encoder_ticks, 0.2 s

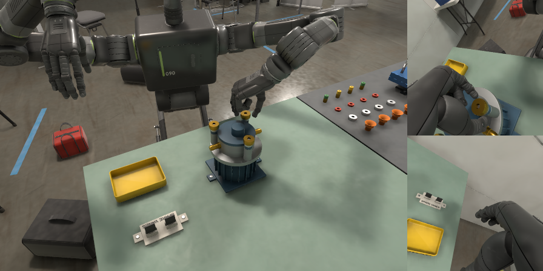R joints 135 58 -76 111 -86 102 -127, 436 -249 1129, 0 0 -100, 100 0 0, 96, tips 15 -12 123, 21 106 124, 4 106 125, -13 107 122, -28 104 102. L joints -57 134 80 93 139 -80 -65, 454 150 979, 0 0 -100, 35 94 0, 20, tips 15 -22 124, 15 -72 126, 6 -43 73, -10 -40 64, -21 -39 59. Torso joints 174. Base. Camera 1037 -51 1417, -76 10 -65, 17 98 -5
3586,2703,1184,3308,1064,3209,607,96,15,-12,123,21,106,124,4,106,125,-13,107,122,-28,104,102,1403,3568,2963,3111,3635,1137,1308,20,15,-22,124,15,-72,126,6,-43,73,-10,-40,64,-21,-39,59,174,0,0,2048

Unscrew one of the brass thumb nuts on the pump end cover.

3587,2703,1185,3309,1065,3210,608,96,15,-12,123,21,106,124,4,106,125,-13,107,122,-28,104,102,1377,3639,2979,3027,3666,997,1112,21,15,-22,124,15,-72,126,6,-44,74,-10,-40,66,-21,-39,59,174,0,0,2048
